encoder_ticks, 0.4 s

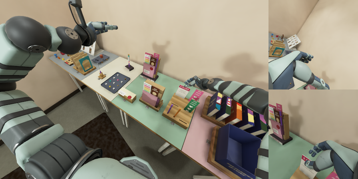R joints 116 12 15 65 -9 -12 14, 709 -125 187, 7 54 -84, 99 -13 0, 21, tips 13 23 105, 20 56 105, 5 56 105, -9 34 55. L joints 152 71 79 123 71 26 53, 510 305 552, 85 -52 -7, -51 -85 11, 81, tips 13 10 103, 18 -89 104, 3 -89 105, -11 -90 102. Torso joints 738. Base. Camera 128 31 673, 61 26 -75, 39 -92 0
3369,2181,2222,2793,1941,1917,2203,21,13,23,105,20,56,105,5,56,105,-9,34,55,3775,2859,2944,3452,2855,2346,2650,81,13,10,103,18,-89,104,3,-89,105,-11,-90,102,738,0,0,2048

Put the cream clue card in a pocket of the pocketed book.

3305,2185,2222,2745,1923,1928,2191,21,13,23,105,20,56,106,5,56,105,-9,34,56,3776,2860,2944,3453,2856,2346,2651,81,13,10,103,18,-89,104,3,-89,105,-11,-90,102,738,0,0,2048
